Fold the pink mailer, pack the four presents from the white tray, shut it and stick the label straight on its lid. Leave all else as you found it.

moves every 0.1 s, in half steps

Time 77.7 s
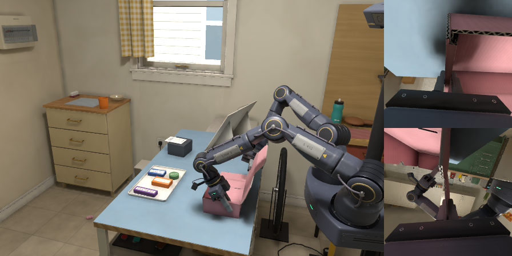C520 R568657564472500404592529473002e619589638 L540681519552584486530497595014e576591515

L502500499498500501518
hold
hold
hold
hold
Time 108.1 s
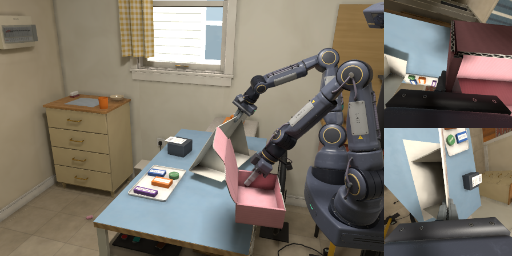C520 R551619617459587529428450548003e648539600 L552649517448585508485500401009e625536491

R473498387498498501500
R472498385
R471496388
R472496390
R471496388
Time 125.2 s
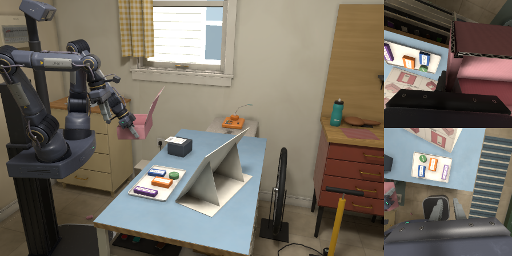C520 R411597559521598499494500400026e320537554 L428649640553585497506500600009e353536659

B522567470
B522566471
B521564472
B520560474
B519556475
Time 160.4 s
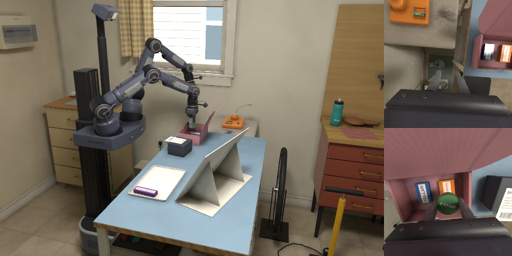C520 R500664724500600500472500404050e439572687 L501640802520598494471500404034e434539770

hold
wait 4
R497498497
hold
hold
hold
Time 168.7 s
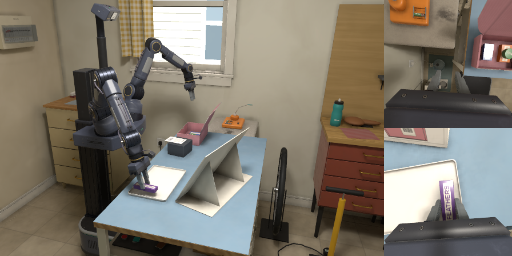C520 R446680561524597490463500407033e398563603 L501640802520598494471500404034e434539770

R508460532
R519424566
R529414599500498500500
R533438612
R537454621
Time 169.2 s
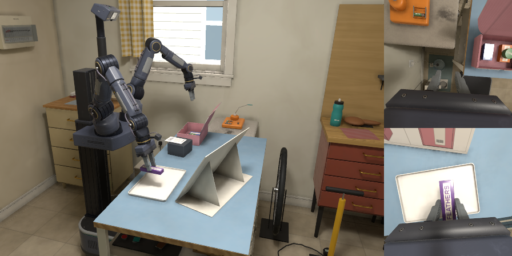C520 R453665581524596490464500407033e397550616 L501640802520598494471500404034e434539770

R537464626500498500500
R536478629
R539490630
R540498631503498501500
R540498631
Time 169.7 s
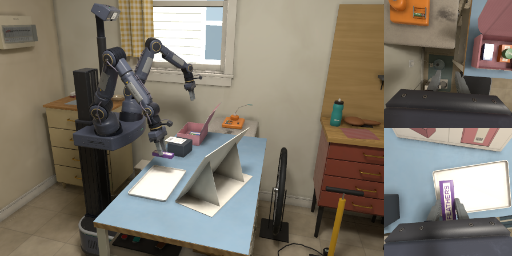C520 R463661614524597491466500406033e402543634 L501640802520598494471500404034e434539770

R539498630500496500500
R539498630
R537500630
R539500630502498499500
R538498628
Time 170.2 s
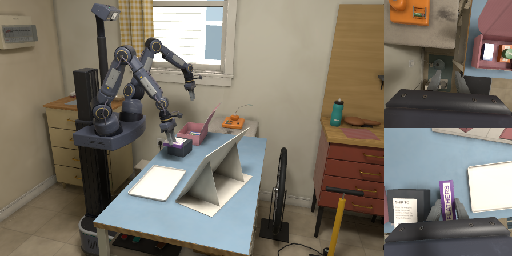C520 R474661647524597491467500406033e411542654 L501640802520598494471500404034e434539770

R538498628502496499500
R538498628
R538500628
R538500628500498500500
R538498628
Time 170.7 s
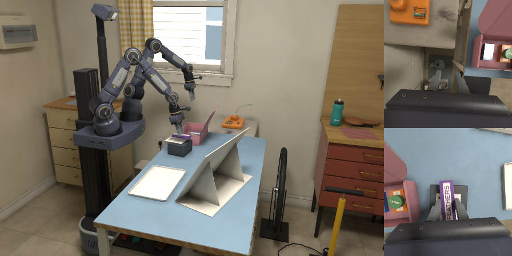C520 R485661680524597491469499405033e417546676 L501640802520598494471500404034e434539770

R537498630502496499500
R537498626
R538500628
R537500626500498500500
R537502626
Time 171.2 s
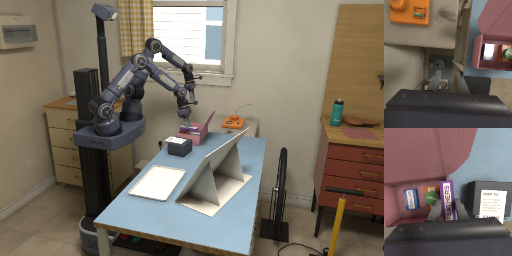C520 R495661713524597492471499404033e421556695 L501640802520598494471500404034e434539770

R537504630502496499500
R536508624
R536510624
R530508601499498498500
R522506573
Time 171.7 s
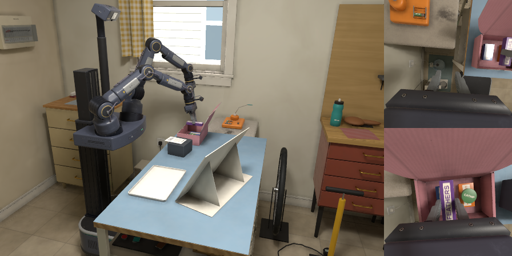C520 R505664743524597492472499404033e428574710 L501640802520598494471500404034e434539770

R511500539
hold
hold
R497498499
R497504499
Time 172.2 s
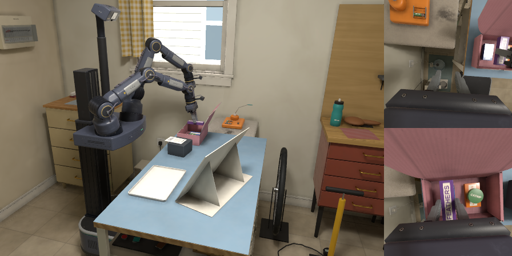C520 R506664746525597492473499404033e429578713 L501640802520598494471500404034e434539770

R500524500
R503548501
R503564501
R500564500
R497552499
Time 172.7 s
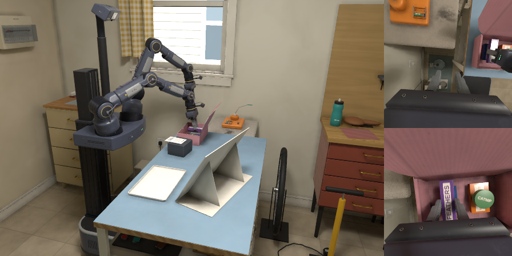C520 R507677747525597492473499404033e431585714 L501640802520598494471500404034e434539770

R497536499502500499513
R497518499
hold
hold
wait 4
R498498496
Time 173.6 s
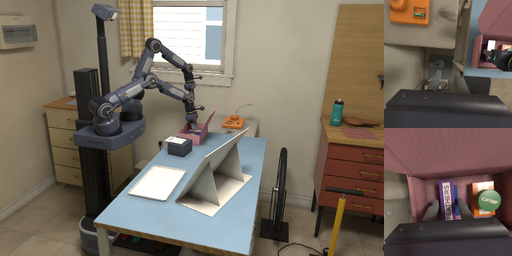C520 R507681747525597493473500404046e432588715 L501640802520598494471500404034e434539770

hold
hold
hold
R497444497 L534480469500524500500e522508486
R498392495 L569466440502552499500e539516480
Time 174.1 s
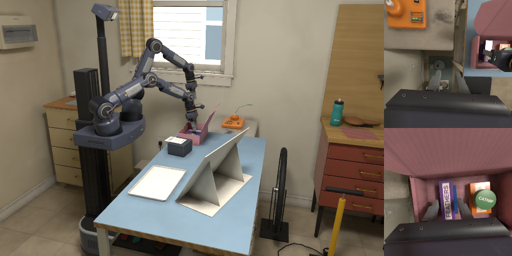C520 R507674746525596493473500404046e432586714 L506637799519598492461500408034e435540770

R501362488500494500500 L578470430503574501500e549524487
R500370480500488500500 L563486441503582501510e551528497
R503370477501482497500 L562494443501584502500e558536498
R503370472501480497497 L570496436500586500500e566544495
R506374464501480497500 L570498436500584500500e568550491
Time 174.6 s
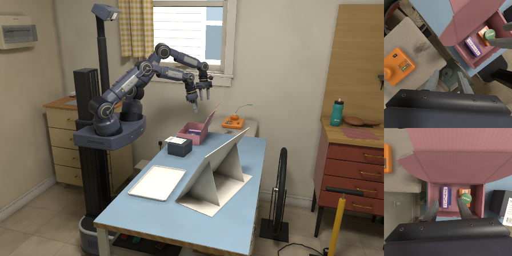C520 R508644742527596497484501401046e426567705 L523635784509598484413500451044e449548767

R507378457501476497500 L569500438502584499500
R510404440502460495500 L568506441502578499500
R517432420506440493500e495448412 L566512442502572499500
R524462397507426490500e506456387 L559518447500558500500
R524486388506418489500 L545518458500542500500
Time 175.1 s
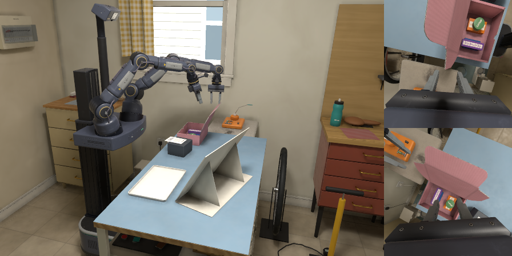C520 R512622722530594515533504406043e424553685 L541638768496598483402499519044e466564764

R524496384506414489500 L524512476499524498500
R521500385506414489500 L507504490
R518508395506416489500
R516522405506420489500
R515552412505434491500
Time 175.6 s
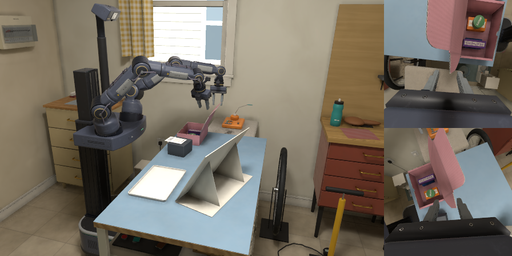C520 R518625695519590539588502452043e431557654 L544639766496598483403500526044e469568763

R514576419504450494500
R510578439502466495500
R506564460500476496500
R501536482501486497500
hold
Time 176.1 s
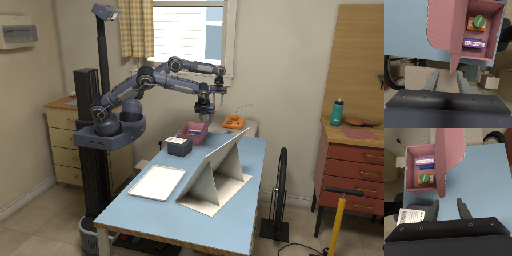C520 R520641684512589544597500474043e438568643 L544639766496598483403500526044e469568763

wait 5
L497496499
hold
hold
hold
hold
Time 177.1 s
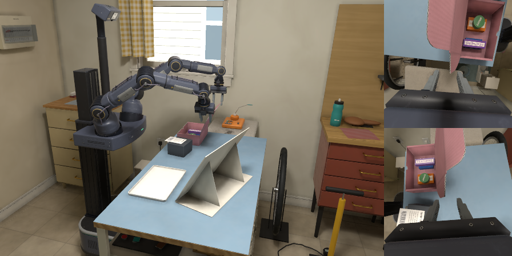C520 R520641684512589544597500474043e438568643 L544639766496598483403500526044e469568763

Re506516480
Re508526464
Re508532459
Re508534464
Re510538465
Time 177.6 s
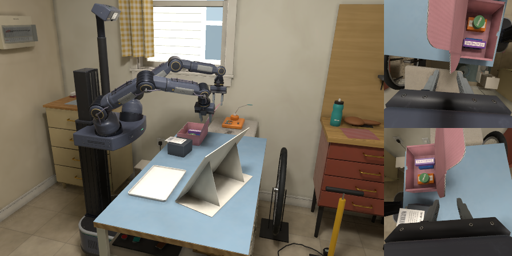C520 R520641683512589544597500474043e439573636 L544639766496598483403500526044e469568763

Re509540467
Re510542469
Re512544473
Re511546475
Re512548479
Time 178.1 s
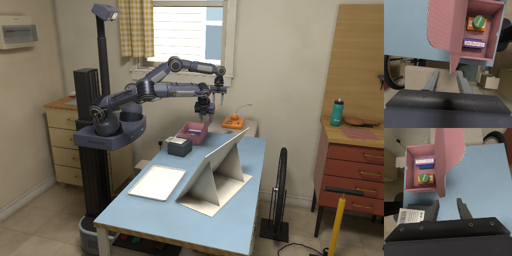C520 R520641683512589544597500474043e441583627 L544639766496598483403500526044e469568763

Re511550480
Re513552485
Re512554488
Re513548494
hold
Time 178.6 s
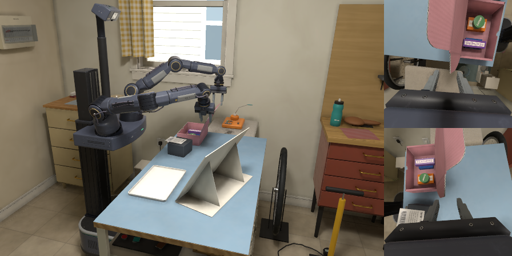C520 R520640683512589544597500474043e443596623 L544639766496598483403500526044e469568763

hold
L497498499
hold
hold
R493516510500500500507 L492516497502504499506
R489532520 L485536496502508499500
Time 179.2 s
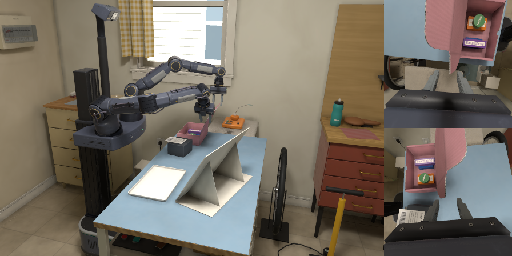C520 R520643685512589544597500474043e443597623 L543641766496599483404500527044e469568763

R485540524 L481544493500508500500
R487536524 L480542494500506500500
R489530518 L482532495
R488522517500500500474 L481522497500502500474
R479506512e497504493 L475504503
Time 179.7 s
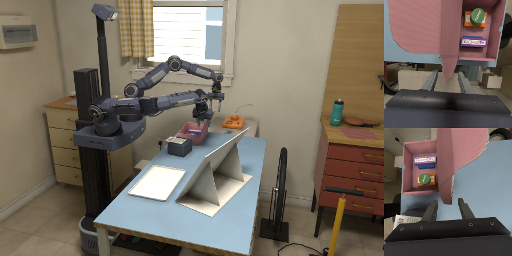C520 R518650690512589544597500474050e444600623 L539650765495598484405500531050e468567762

R464492512500500500460e490498483 L462492508500500500460
R456488509500500500460 L455488512500500500463
R456490509500500500461 L455490512
R472496506 L472496506
L488498503500500500497
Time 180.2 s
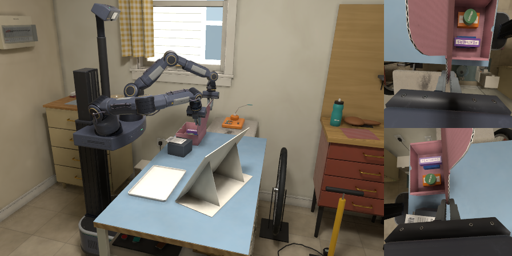C520 R509649692512589543596500474008e440598618 L530648767495598483405500531009e462559764

hold
R499498498500500500492
R497498499
L499500498
hold
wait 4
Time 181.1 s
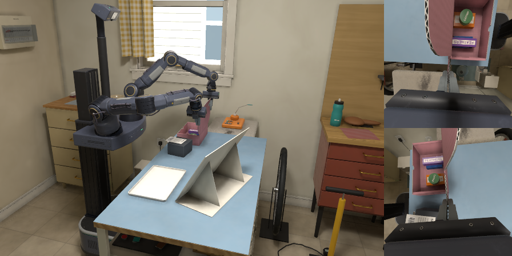C520 R509649692512589544596500474002e440598618 L530648767494598483405500531003e462559764

hold
hold
hold
hold
hold
hold
hold
L497500499
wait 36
R487500506499530498500 L486500502500466500500e488488488
R474500512499562498500 L473500503499434498500
R464500518498578496500e469426494 L465500500499418498500
R466502522499578498500e480424518 L465500496498420496500
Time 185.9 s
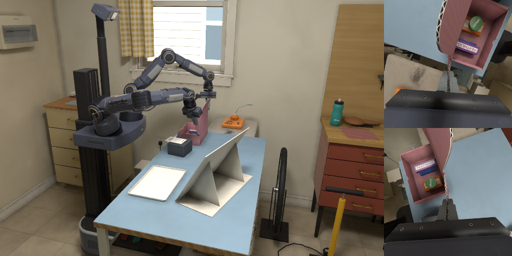C520 R505649694527589537582499443002e436589616 L526648768501598482400501496003e458554762

R469502525499580498500e488418543 L465500491498420496500
R473502528498580496500e497420565 L464500488496420495500
R477504532500580496500e508434582 L466502483496420495500
R480506533500580496500e518452593 L467502480494420496500
R483506536501582493500e526470600 L470502476493420494500
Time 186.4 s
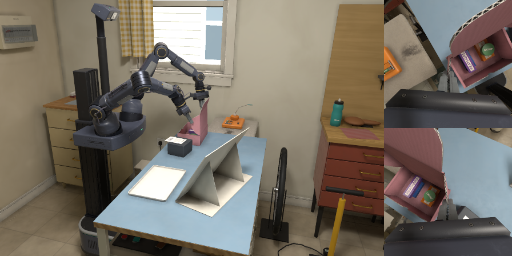C520 R499649702549586510525497403002e435570632 L518649765517598486427503432003e447546756

R488508536502580490500 L473504475492420493500
R492508536504580489500 L475504474490420492500
R493510534505574487500 L478506475486428489500e472490458
R483518525499550474500 L474514486485454476500e469482514
R473524514492520464500 L471522498484482465500e469478591
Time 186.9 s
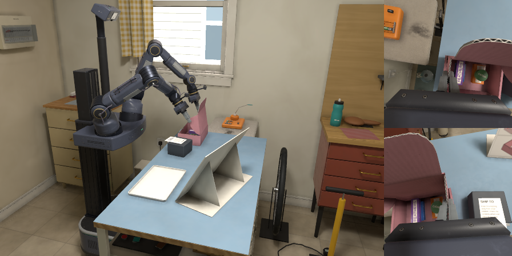C520 R497652711559578479464502407002e441569658 L512651759535593491481498402003e438541750

R474520505491502471500 L474518505489496470500e479486615
R484514503494500483500 L481512506495500480500e488498591
R491510500496502491500 L487512499497502488500
R491510500496502491500 L488512499496502491500
R491508500496502491500 L487510501496500491500
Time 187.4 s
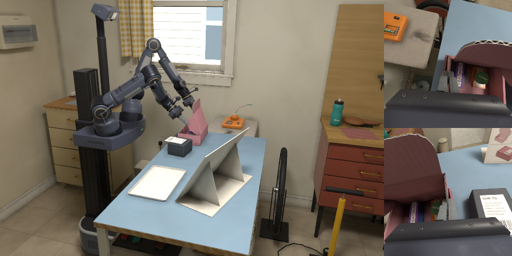C520 R493656712573564475464505407002e442570666 L508655760552584487482496402003e434540774

R491508500497502493500 L487512501499500492500
R493506499498500495500 L489510500499502492500
R493506499496500495500 L494504501498502490500
R493506499496502495500 L495504502498500490500
R491508500497502493500 L494504501496500491500
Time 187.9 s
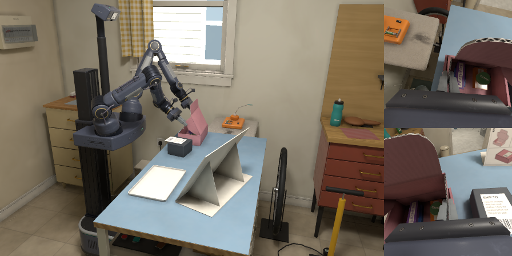C520 R492657713577558474464505407002e443571670 L507657761558580486481496402003e433546793

R492510497495502489500 L492508501495500489500
R491514500493502484500 L488514503494500481500e504548577
R489518500493502479500 L487514501494500476500e504558582
R491512500 L491506500495500485500e502540554
L497500497e500516520
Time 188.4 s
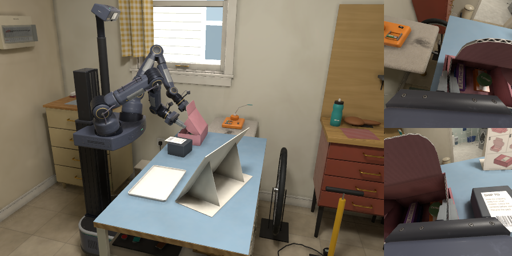C520 R490661713585545472465507407002e444576678 L505660762569570482481494402003e434556808

R498500495498502501500 Le500500504
hold
hold
hold
L497498499498500501513
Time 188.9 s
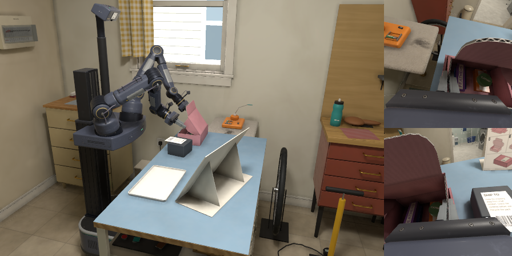C520 R490661713584545472465507407002e444576678 L505660762570570482480494402003e434556809

hold
hold
hold
hold
hold
L496496500
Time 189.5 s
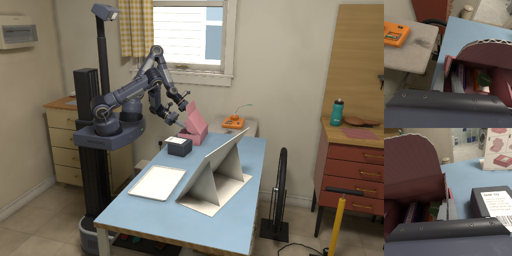C520 R490661713584545472465507407002e444576678 L505660762569570482481494402016e434556809

L475474509504502498500
L446442522507506497500
L441438525507508497500
L461460515506506499500
L485480507503504501500
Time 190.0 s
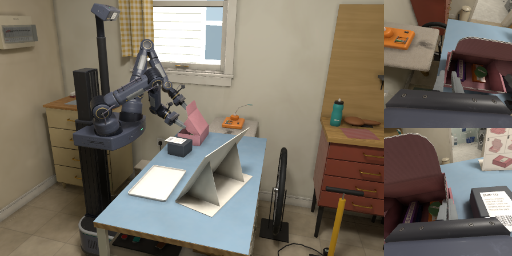C520 R490661713584545471464506407002e444576678 L495650766570570482476498403016e418545802

L493482503501504502500
L492482506503504501500
L491482504503504501500e478484479
L493482503502504499500e478488481
L492482506502504499500e477488484
